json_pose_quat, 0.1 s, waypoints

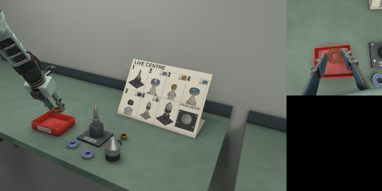R 576 374 105, 51 12 -85, 26 -96 2, 46. Base. Camera -59 -362 582, 82 40 -41, 46 -89 5
{"arm": {"position": [0.576, 0.374, 0.105], "rotation": [0.027, -0.954, -0.130, -0.270], "gripper": 0.046}, "base": [0.000, 0.000, 0.000]}

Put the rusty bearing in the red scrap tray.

{"arm": {"position": [0.574, 0.387, 0.089], "rotation": [0.035, -0.952, -0.142, -0.270], "gripper": 0.034}, "base": [0.000, 0.001, 0.001]}
